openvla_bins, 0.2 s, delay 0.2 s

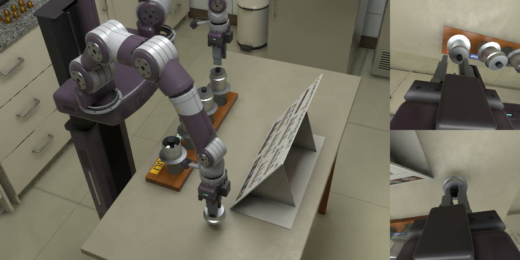R 56 221 1317, 7 74 67, -42 63 -66, 17. L 90 -258 1651, 6 74 67, -40 63 -66, 36. Base. Camera 1137, -7 -74 -67

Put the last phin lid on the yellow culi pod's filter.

114 95 134 128 133 132 22 143 104 143 128 127 127 97 128 128 128
